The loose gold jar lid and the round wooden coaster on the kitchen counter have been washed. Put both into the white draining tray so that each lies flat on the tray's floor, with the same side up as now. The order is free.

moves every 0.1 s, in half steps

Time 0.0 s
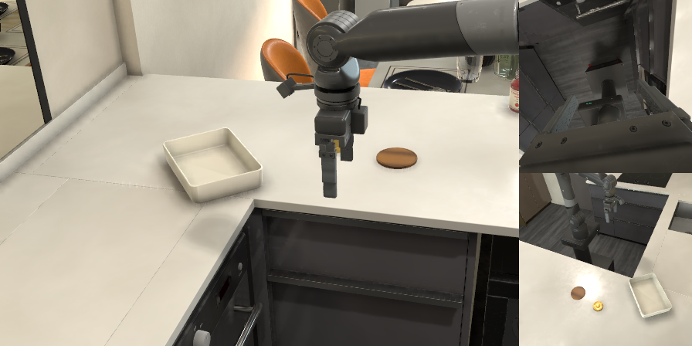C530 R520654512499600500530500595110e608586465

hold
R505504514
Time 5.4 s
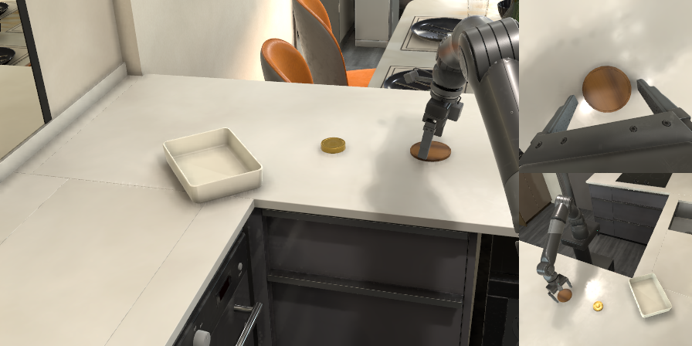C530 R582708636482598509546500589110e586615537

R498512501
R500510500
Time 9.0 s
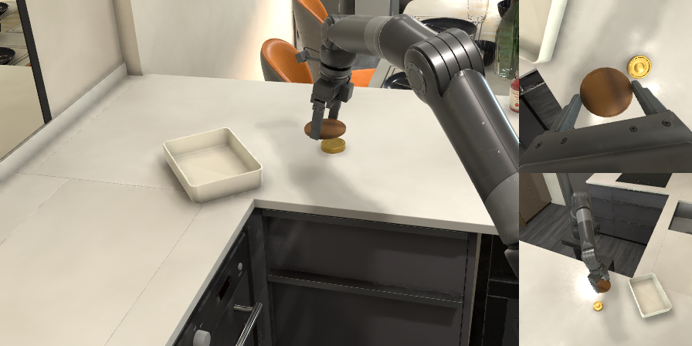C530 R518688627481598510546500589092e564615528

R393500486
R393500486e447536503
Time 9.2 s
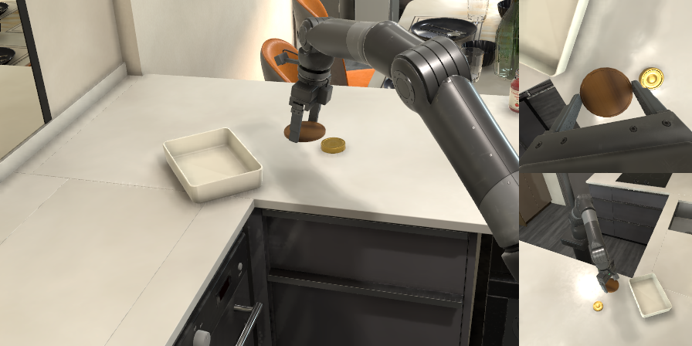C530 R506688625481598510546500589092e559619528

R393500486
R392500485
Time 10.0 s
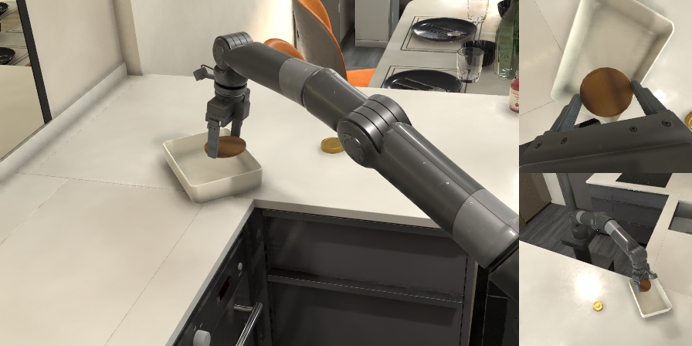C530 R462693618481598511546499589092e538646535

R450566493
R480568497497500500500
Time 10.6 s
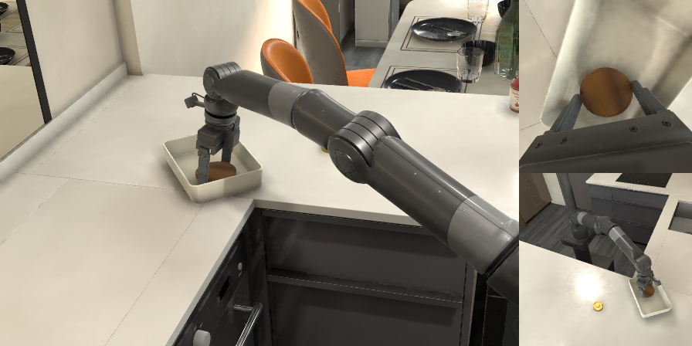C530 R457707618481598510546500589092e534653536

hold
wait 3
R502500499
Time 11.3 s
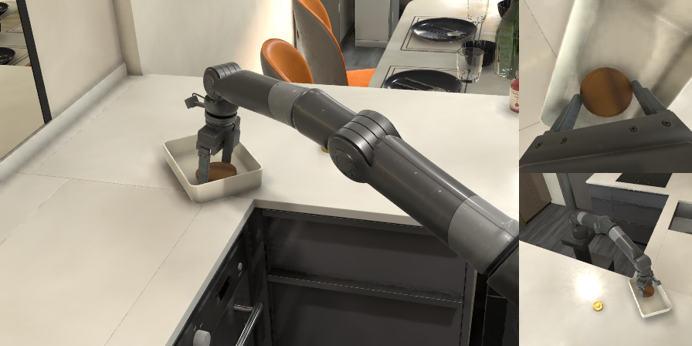C530 R458707618481598510546500589092e533653536

R500512497
R500508497
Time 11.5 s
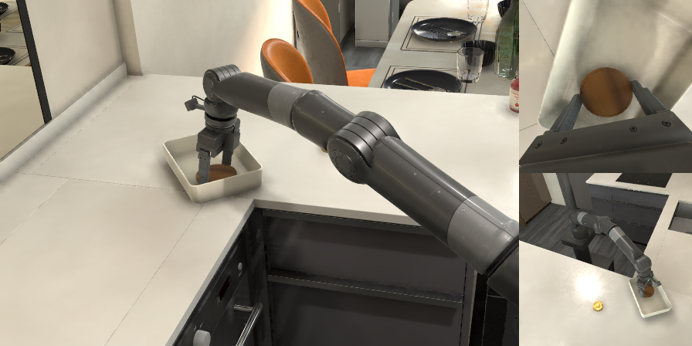C530 R458708617482598509546500589092e533653535

R502510499
R500510500
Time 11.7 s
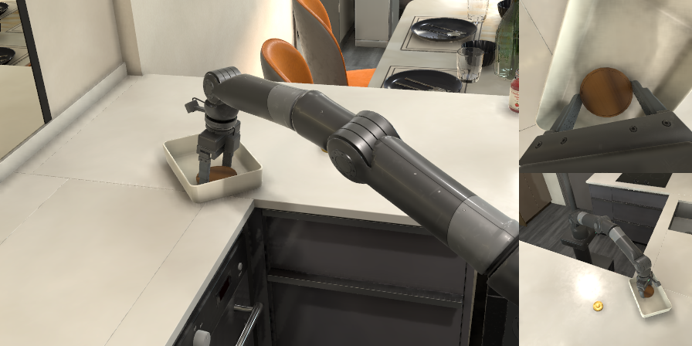C530 R458710617482598509546500589092e533653535

R500510500
R500500500
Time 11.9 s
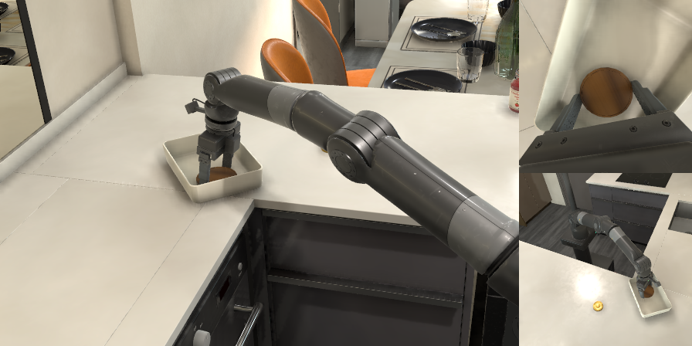C530 R458710617481598509546500589092e533653535

hold
hold
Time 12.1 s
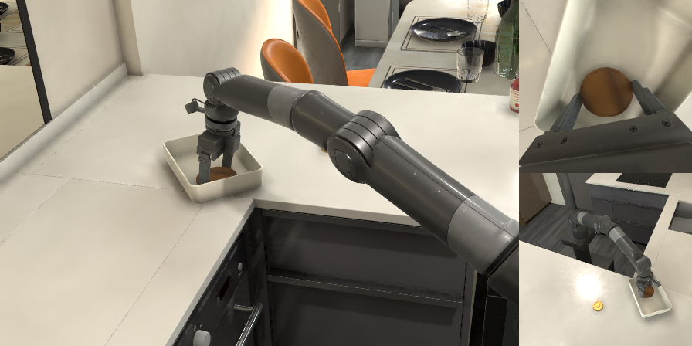C530 R458710617482598509546500589092e533653535

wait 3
R500500500500500500514
hold
R500498500
hold
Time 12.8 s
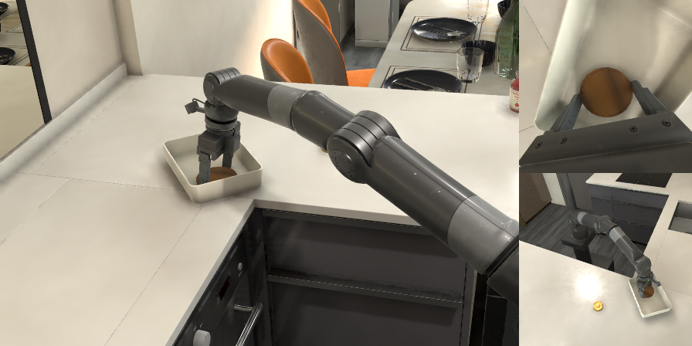C530 R458710617482598509546500589092e533653535

hold
hold
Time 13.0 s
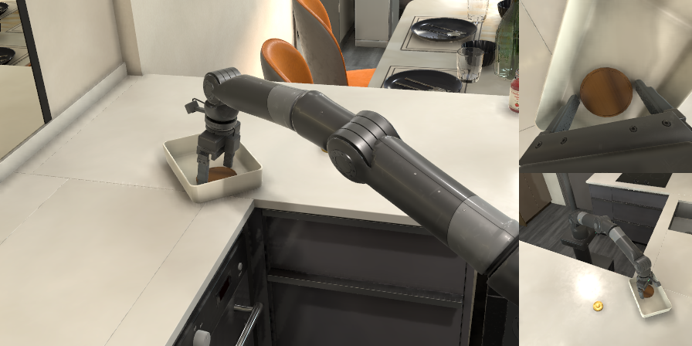C530 R458710617482598509546500589106e533653535

hold
hold
R500476500
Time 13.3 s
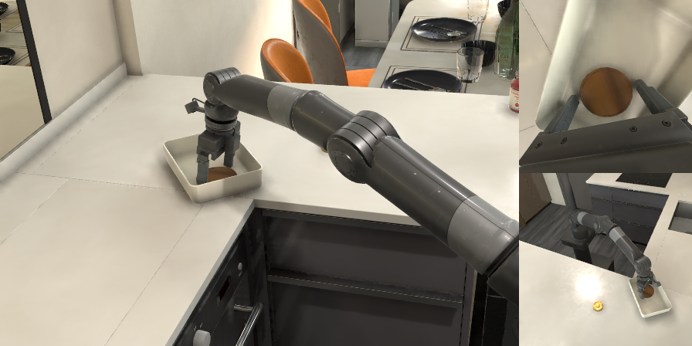C530 R458710617482598509546500589106e533653535

R500450500
R505426504502500503500
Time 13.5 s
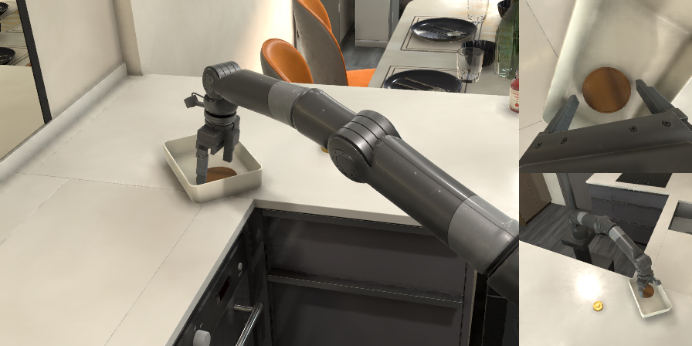C530 R458706617481598509546500589106e534653536

R516420508505502506481
R545424519505508506500
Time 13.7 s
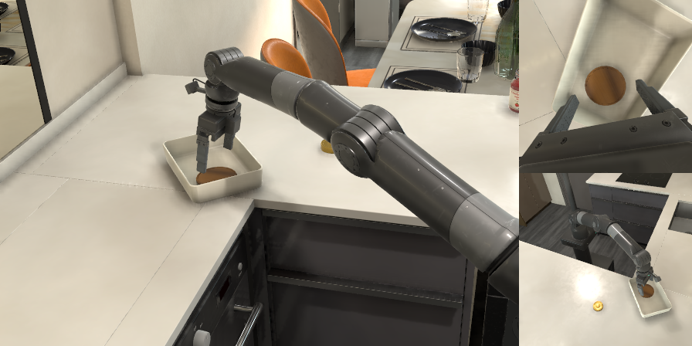C530 R459696618479597511546500589106e536649535

R573444532505512506500
R593466542506514508500
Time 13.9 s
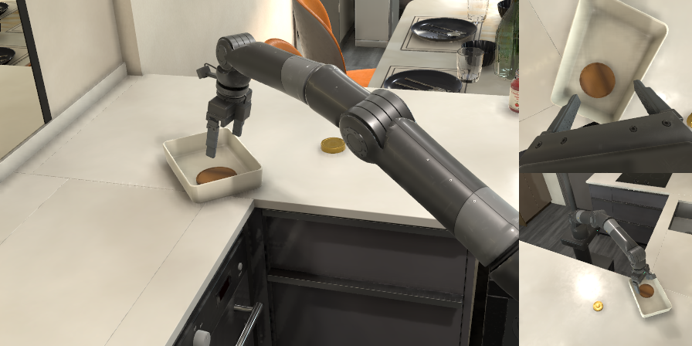C530 R467690621478597514550499586095e540640533

R601484543509514511500
R603496545509514511500
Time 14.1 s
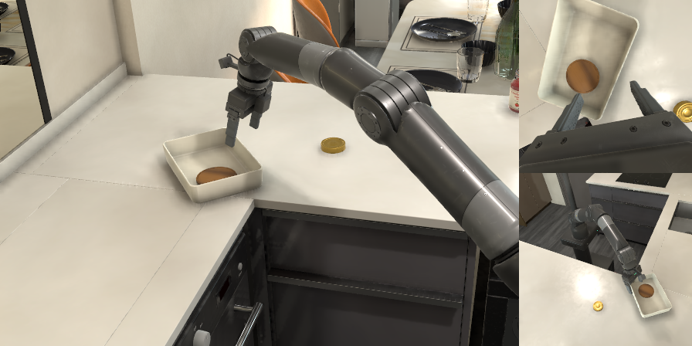C530 R477688626475595518555499584087e546631531

R604498546509514511500
R603502545509514511500
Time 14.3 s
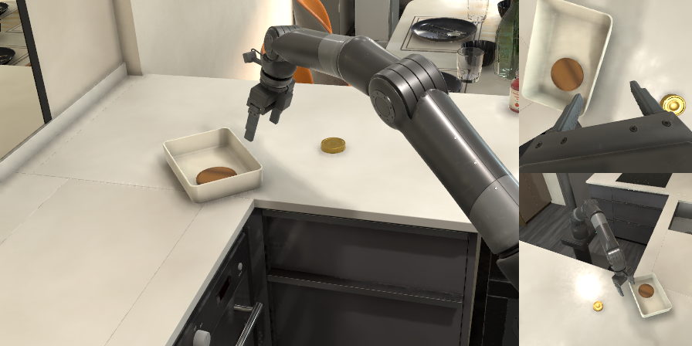C530 R488688631472593522559499581087e552625530

R603502545509514511500
R601506546509516511500
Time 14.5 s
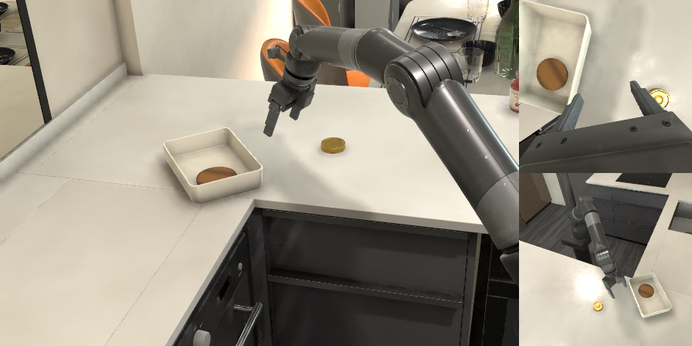C530 R499688636469591527563499577087e558621530

R601512546511516511500
R599526543511514511500
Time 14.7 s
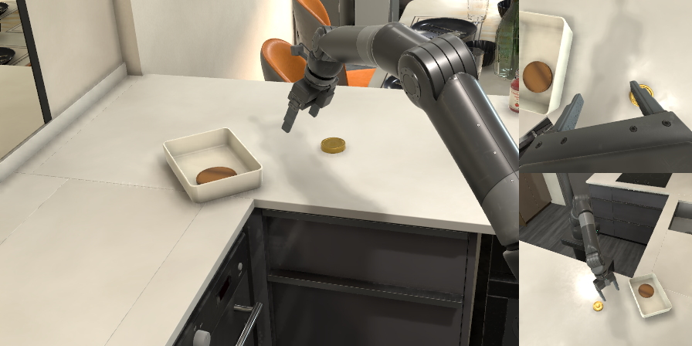C530 R510689641467589532568499573087e563618530

R592538540509514511500e540492512
R572550531506510508500e526502518
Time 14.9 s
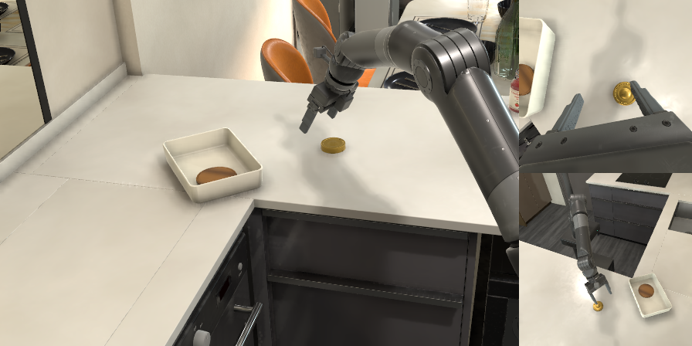C530 R520694646465586537572500570087e568616532

R549556521504506505500
R526548510
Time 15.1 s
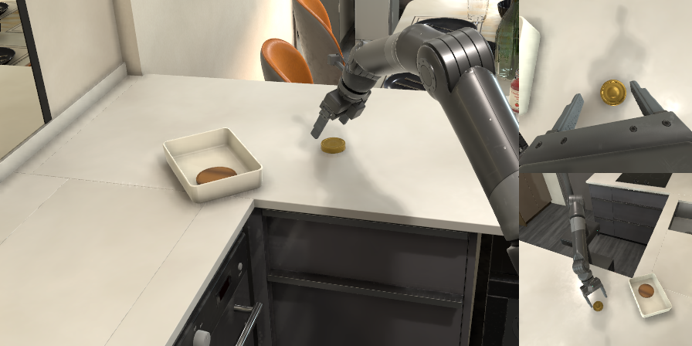C530 R525699648464585539573500568087e570617534

R511534504
R500516500
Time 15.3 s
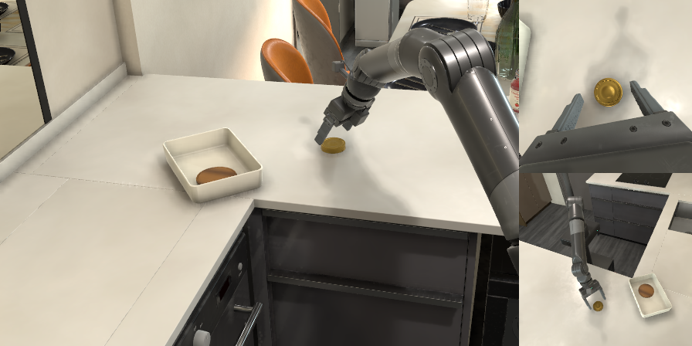C530 R527703649464585539573500568087e571618535

hold
hold
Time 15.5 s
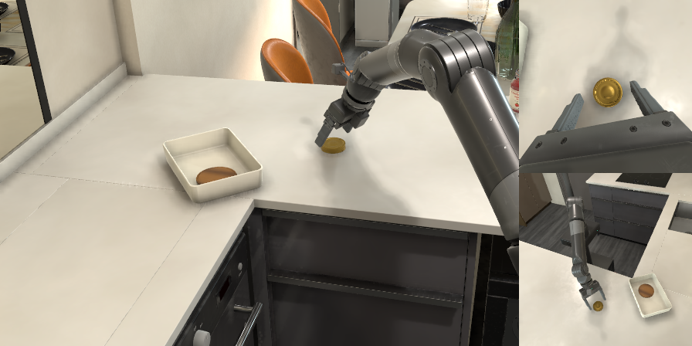C530 R527704649464585539573500568087e571618535

hold
R497510502
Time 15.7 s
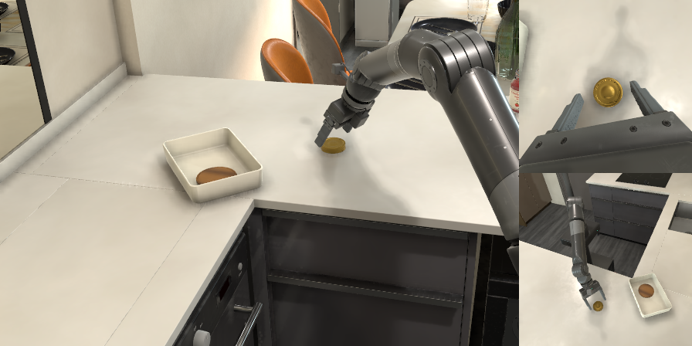C530 R527704649464585539573500568087e571618535

R495520506
R496524505
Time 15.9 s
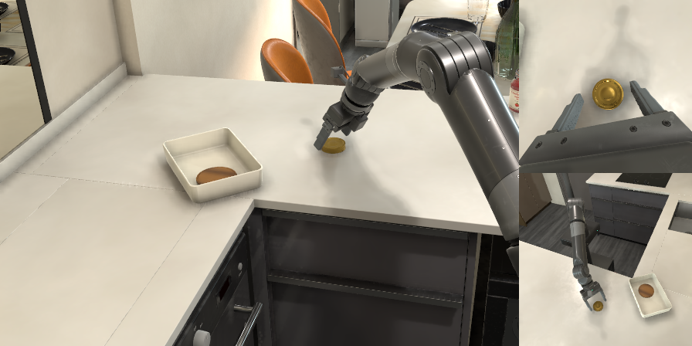C530 R526707649464585539573500568087e570620536

R498520501500500500461
R500516500
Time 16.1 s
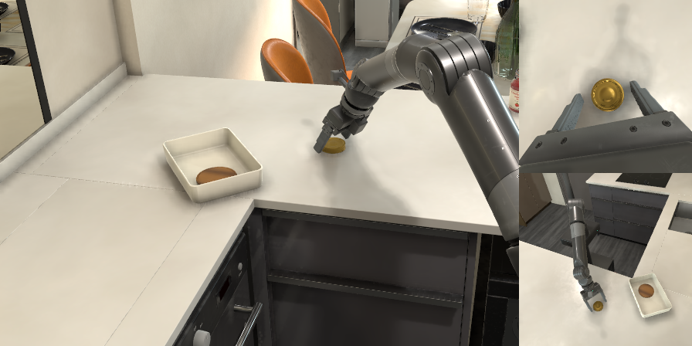C530 R526709649464585539573500568087e570621537

R500508500
R500502500
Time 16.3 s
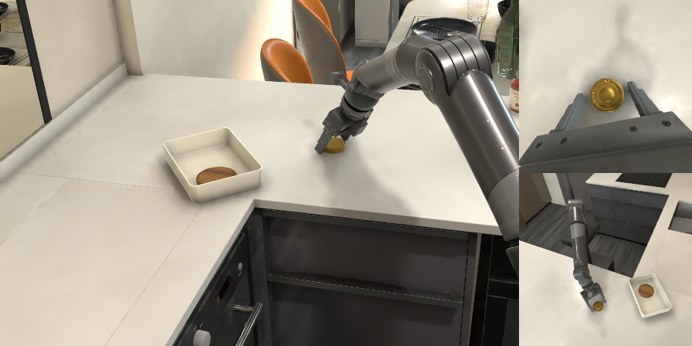C530 R526710650464585539573500568075e570621537

hold
hold
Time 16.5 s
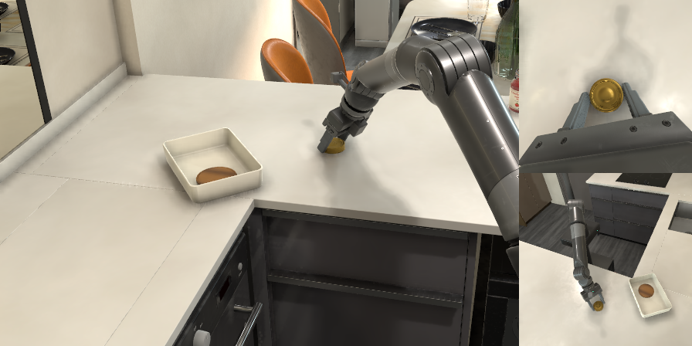C530 R526710650464585539573500568060e570621537

hold
hold
hold
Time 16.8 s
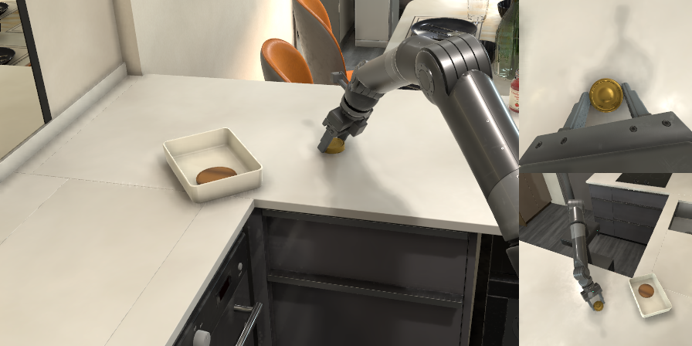C530 R526710649464585539573500568060e570621537

R500478500
R497454500
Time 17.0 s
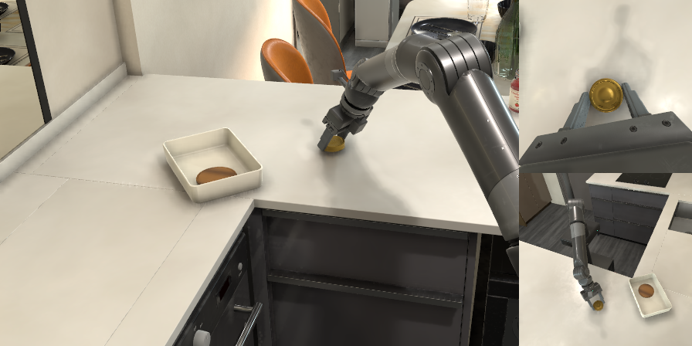C530 R526707649464585539573500568060e570620537

R486434498
R470428498
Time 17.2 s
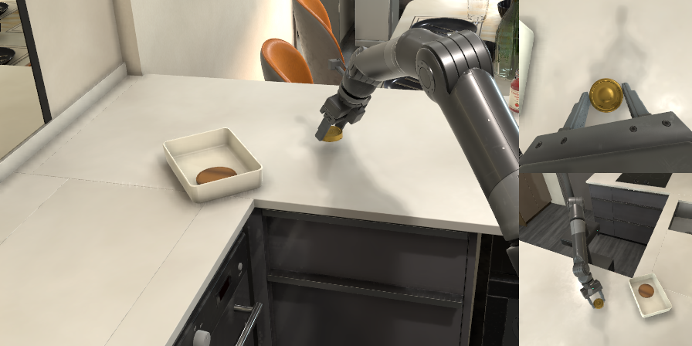C530 R524700649464585539573500568060e570619535

R448430495
R425442492
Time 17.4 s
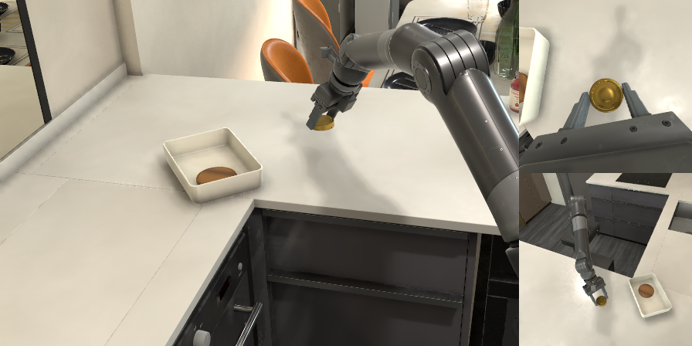C530 R518692648464585539573500568060e568618533

R409460490
R403476489
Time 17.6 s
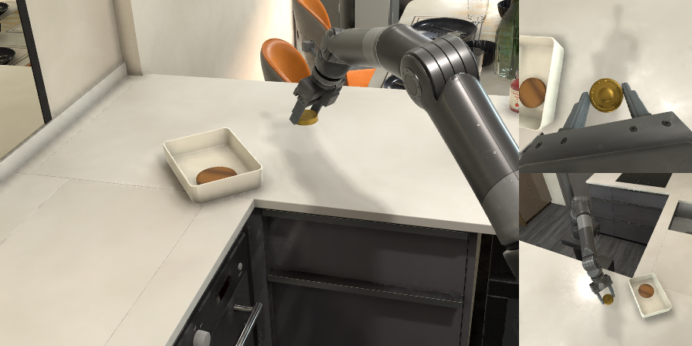C530 R508689647464585539573500568060e563619532

R397490488
R397498488
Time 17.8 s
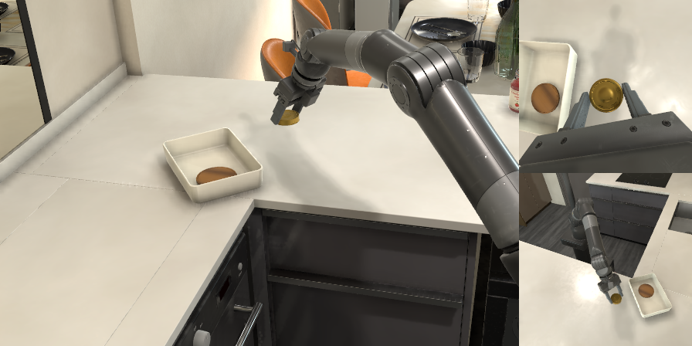C530 R497688646464585538573500568060e558622532

R399500487
R397500488
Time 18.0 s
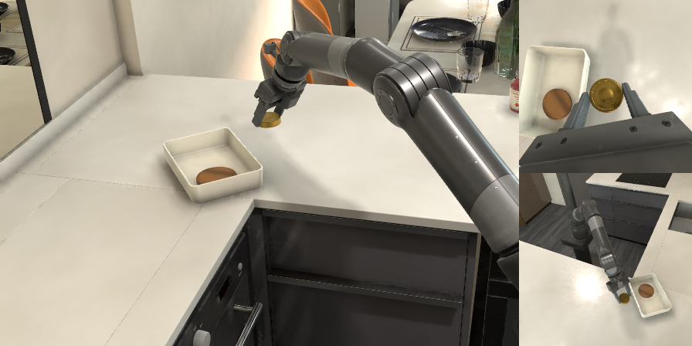C530 R488688645464585539573500568060e552627532

R397500488
R399500490
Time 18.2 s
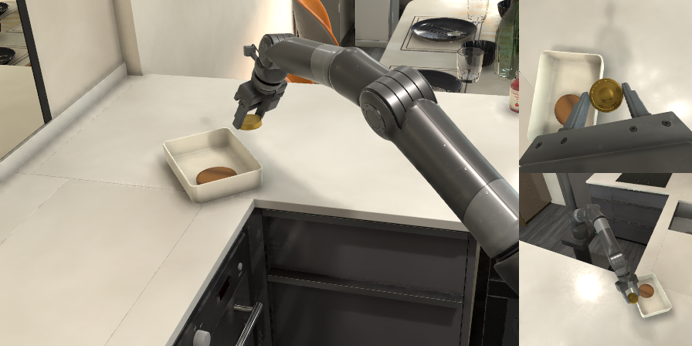C530 R475688643464585538573500568060e547632533

R400504489
R400512489
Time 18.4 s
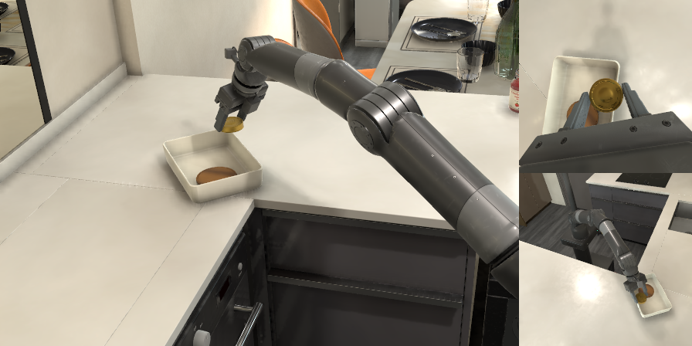C530 R464689641464585538573500568060e542640535

R407530491504500502500
R420550491506500505500
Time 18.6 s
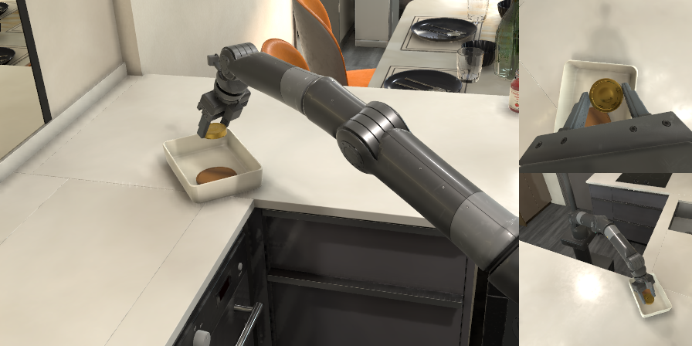C530 R454693640464584540573500568060e537650538

R450562493
R479562499500500500500
